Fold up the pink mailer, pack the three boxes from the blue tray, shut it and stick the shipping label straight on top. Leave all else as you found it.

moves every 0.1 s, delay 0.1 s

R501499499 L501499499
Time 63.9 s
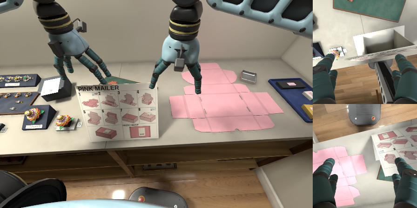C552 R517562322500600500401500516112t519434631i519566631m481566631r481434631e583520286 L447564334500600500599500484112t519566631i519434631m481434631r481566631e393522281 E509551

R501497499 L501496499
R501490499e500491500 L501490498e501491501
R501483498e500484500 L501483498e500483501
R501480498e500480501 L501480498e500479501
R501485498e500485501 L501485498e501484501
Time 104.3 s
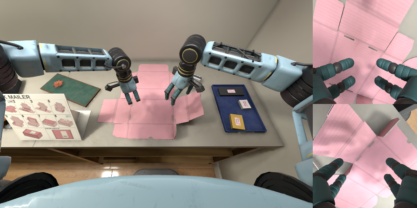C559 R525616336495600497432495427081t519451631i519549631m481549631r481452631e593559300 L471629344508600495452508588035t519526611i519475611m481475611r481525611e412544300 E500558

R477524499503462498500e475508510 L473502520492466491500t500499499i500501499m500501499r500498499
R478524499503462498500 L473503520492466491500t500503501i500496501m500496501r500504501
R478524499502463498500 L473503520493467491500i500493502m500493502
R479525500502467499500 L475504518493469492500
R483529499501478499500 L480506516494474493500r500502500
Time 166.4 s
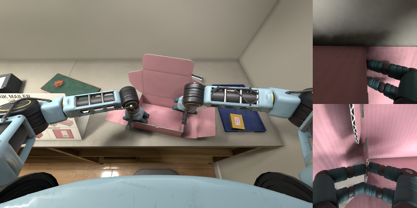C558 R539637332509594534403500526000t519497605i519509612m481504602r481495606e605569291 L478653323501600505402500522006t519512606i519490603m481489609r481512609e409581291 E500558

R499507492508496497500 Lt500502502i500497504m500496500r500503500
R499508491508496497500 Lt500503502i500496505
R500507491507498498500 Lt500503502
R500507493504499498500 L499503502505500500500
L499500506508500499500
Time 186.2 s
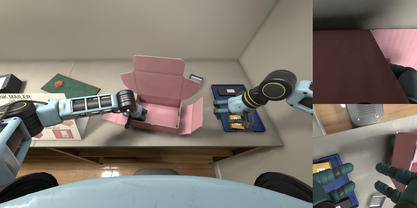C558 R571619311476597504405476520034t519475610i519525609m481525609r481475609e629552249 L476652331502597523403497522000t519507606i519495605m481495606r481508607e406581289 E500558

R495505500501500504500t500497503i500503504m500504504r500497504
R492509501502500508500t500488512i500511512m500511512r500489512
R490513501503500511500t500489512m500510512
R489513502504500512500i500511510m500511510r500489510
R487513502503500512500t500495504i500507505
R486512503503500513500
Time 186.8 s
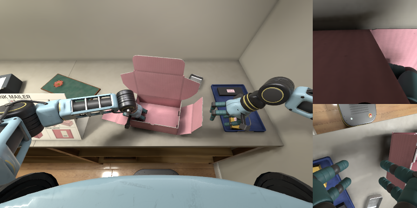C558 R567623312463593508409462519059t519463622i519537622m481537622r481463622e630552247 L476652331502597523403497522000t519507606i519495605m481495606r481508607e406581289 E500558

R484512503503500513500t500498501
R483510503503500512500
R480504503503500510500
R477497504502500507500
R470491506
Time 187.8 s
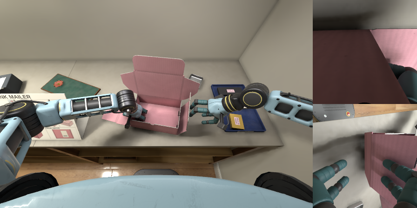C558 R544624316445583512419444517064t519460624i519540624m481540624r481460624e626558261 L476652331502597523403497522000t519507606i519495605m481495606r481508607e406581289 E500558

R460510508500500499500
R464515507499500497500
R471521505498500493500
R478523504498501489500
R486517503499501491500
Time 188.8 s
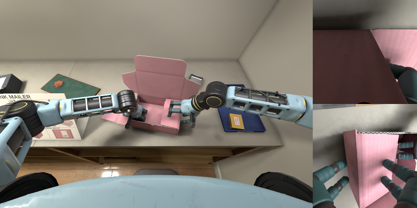C558 R527633320455589510413454519064t519460624i519540623m481539623r481460624e616566279 L476652331501597524403496522000t519507606i519495605m481495606r481508607e406581289 E500558

R496505501499500497500t500506493
R495510501499500494500t500506493i500493493m500493493r500506493
R494514501498499492500t500507494i500492494m500492494r500506494
R495514501498499491500t500506495i500501500m500501500r500506495
R496514500498500489500t500502499i500499500m500499500r500501500
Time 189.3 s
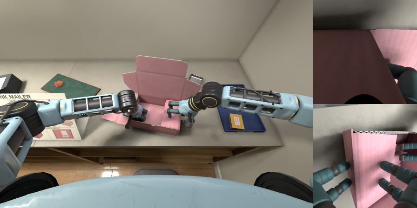C558 R525637321461592508410460519047t519469615i519532615m481531615r481469615e612568284 L476652331500597524403495522000t519508606i519495605m481495606r481507607e407581290 E500558

R497513500498500488500t500502501i500494499m500494499r500504500
R497514500498500488500i500493498m500493498
R498513501498500489500
R498512500498500490500i500498500m500498500
R499511500498500491500i500500501m500500501
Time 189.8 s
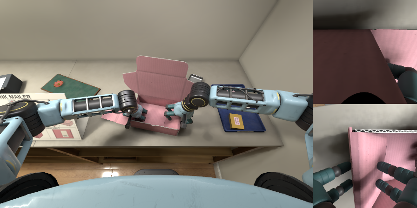C558 R526642321478597505405478520039t519471615i519526614m481526614r481471614e605569290 L476652331500597524403494522000t519508606i519495605m481495606r481507607e407581290 E500558

R499511500498500492500r500503500
R500510500498500492500t500502499i500499500m500499500r500504499
R501510499498500491500t500504497i500496498m500496498r500506498
R503509499498500491500i500495498m500495498r500506498
R504509499498500490500t500504497i500494497m500495497r500506497
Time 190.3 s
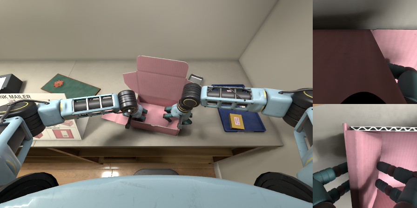C558 R527646320490599503403490521035t519474613i519525613m481525613r481474613e600571294 L476652331500597524403494522000t519508606i519495605m481495606r481507607e407581290 E500558

R504508499498500491500t500504498i500494496m500494496r500507496
R503506499t500505496i500493494m500493494r500507494
R503504499499500497500t500510494i500489492m500489492r500512492e497497503
R503503499t500509495i500490494m500490494
Rt500507497i500492496m500492496r500508496
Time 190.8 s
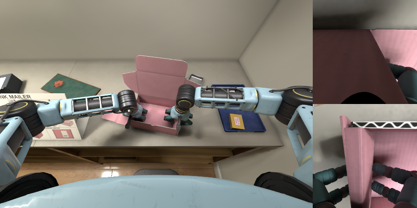C558 R530649320500600500402499521016t519483607i519515606m481515606r481485606e598570295 L476652331501597524403495522000t519508606i519495605m481495606r481508607e407581289 E500558

Rt500505498i500493497m500493497r500507497
Rt500505498i500493497m500493497r500508497
R498500500t500505498i500494498m500494498r500508497 L499500500500500500500
Rt500505498i500494498m500494498r500508497
Ri500494497m500494497r500509496
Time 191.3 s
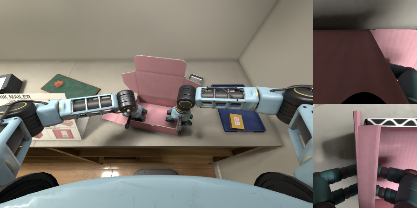C558 R530649319500600500402500521005t519489606i519510605m481509605r481489605e599570295 L476652331500597523403495522000t519508607i519495606m481495606r481508607e407581289 E500558

Rt500505497i500493495m500493495r500509495 L499501499
Ri500492494m500492494r500510494
Rt500506496
R500500498i500491493m500491493r500510493 L499503498501501498500
R501500498r500511493 L497506498501501496500
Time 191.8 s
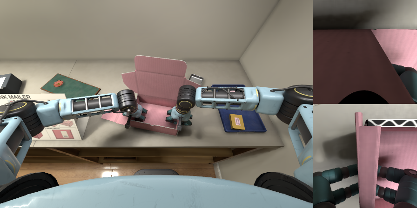C559 R530649319500600500402500521004t519490606i519510606m481509606r481489606e599570294 L476652330501597523403496522000t519508607i519495606m481495606r481507607e407581288 E500558

R502501497t500506495i500490492m500490492r500511492 L495508498501502495500
Ri500489492r500512492
Rt500506495i500489491m500489491r500512491 L496508498501501497500
Rt500507495i500488490
Rm500488491r500513491
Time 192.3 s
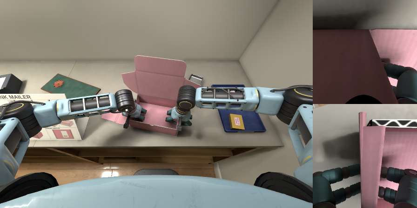C558 R530649319500600500402500521003t519490606i519510606m481509606r481490606e599570295 L475652331503597523403498523000t519508607i519495606m481495606r481507607e405581288 E500558

Rm500488490r500513490
R502501499
Ri500487490
R502503499
R502506499
R502509499
R501511499
R501510499
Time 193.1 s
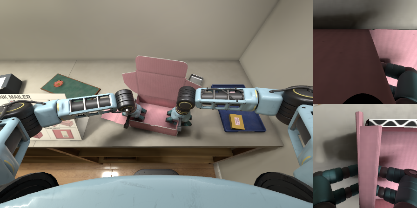C558 R530651319500600500402499521003t519490606i519509605m481509605r481490605e598571295 L475652331502597523403497523000t519508607i519495606m481495606r481507607e406581288 E500558

R501509500
hold
hold
Rt500505496i500490493m500491493r500510493
Rt500502499i500496498m500496498r500504498
Rt500499500i500501500m500501500r500499500
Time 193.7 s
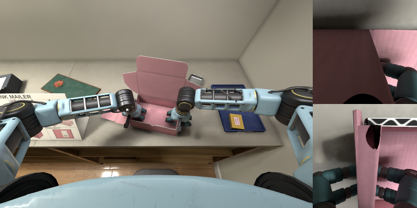C558 R530651319499600501402499521003t519490605i519510605m481509604r481490605e598571295 L475652331502597523403497523000t519508607i519495606m481495606r481507607e406581289 E500558

Rt500497500i500503500m500503500r500497500
Rt500495501i500504501m500504501r500495501
Rt500493502i500507503m500507503r500493503
Rt500494502i500508504m500509504r500494503
Rt500496502r500496503 L497508498
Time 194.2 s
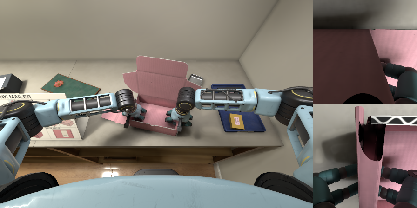C558 R530651319499600501402499521018t519483607i519517607m481517607r481483607e598571295 L475652331503597523403497523000t519508607i519495606m481495606r481507607e406581289 E500558

R500507499i500503502m500503502
R500511499t500499501
R500515499r500499501
R500516499
R500516499499500499500
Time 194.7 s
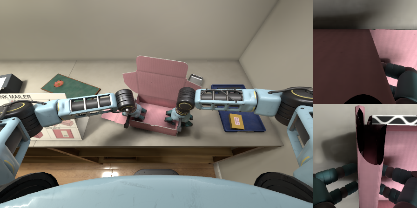C558 R530652320499600501402499521023t519481609i519520609m481520609r481481609e598572295 L475652331503597523403497523000t519508607i519495606m481495606r481507607e406581289 E500558

hold
hold
R500508498499501498500 L498507498501501497500
R500500497499502498500 L499505498501501498500
R501495496 L499504498
R503491496 L499503498501500498500
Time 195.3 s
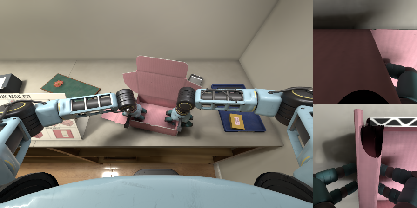C558 R531651318500600500402500522023t519481609i519520609m481520609r481481609e599571294 L476652330502597523403496523000t519508607i519495606m481495606r481507607e406581288 E500558

R508491496 L502502498
R513493496 L507502497
R519497496 L515502496
R524499496i500499500 L522502495
R530500496m500499500 L529502495
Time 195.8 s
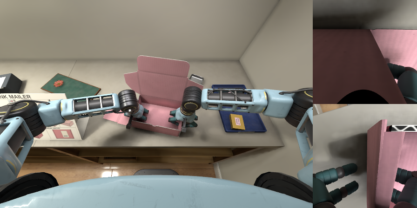C558 R537648317500600500402500522024t519481609i519521609m481521609r481481609e605569290 L481652329503597523403498523000t519508607i519495606m481495606r481507607e410582290 E500558

R534500496 L533502494
R538501495 L537502494501500499500
R539501495i500498499e524488477 L539502493e531507511
R539500495500499500500m500498499 L539502493501499499500
R537500495i500497499 L537501493
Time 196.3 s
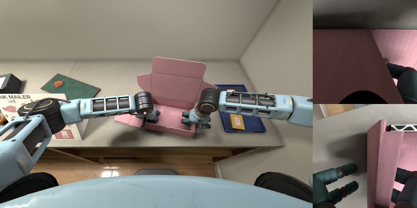C558 R554648315500600500402500522024t519481609i519521609m481521610r481481609e616565280 L496652327502597523402497522000t519508607i519495606m481495606r481507607e423585295 E500558

R533500496 L533501494
R528500496m500498499 L528501495
R521499497m500498499 L522501496
R514497498 L516501496
R503494500i500498499 L509501497
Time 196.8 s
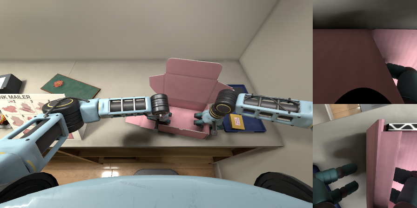C558 R565648314500600500402500521022t519481609i519519609m481519609r481481609e622562272 L509652326502597523402497521000t519508607i519495606m481495606r481507607e433587296 E500558

R495492501
R493494501i500499499 L500502499
Rm500499500
hold
R500499499
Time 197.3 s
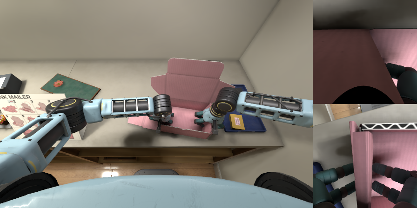C558 R564646314500600500402500521022t519481609i519519609m481519609r481481609e621562272 L510652325503597523402498521000t519508607i519495606m481495606r481507607e434588296 E500558

hold
R500500499t500505500r500505500
R500503499500499499500i500500501
R501507500499499497500t500505500i500500501m500499500r500505500
R502508500499499496500t500505500i500500501m500500499r500505500
R502507500499500494500t500499500i500500499r500505500
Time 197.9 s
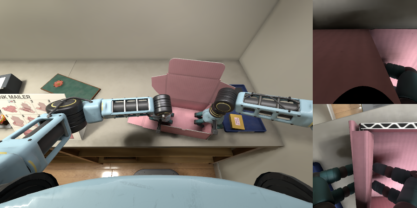C558 R565648314503600499402503520017t519487609i519519610m481519609r481486609e620562274 L510652325502597523402497521000t519508607i519495606m481495606r481507607e434588296 E500558

R501505500499500493500t500498500i500500499r500505500
R500504500499500493500t500504497i500492495m500492496r500506496
R499503500499500494500t500510493i500485490m500485491r500512490
R499502499499500495500t500513491i500481486m500481487r500516485
Rt500508494i500487490m500487490r500513489
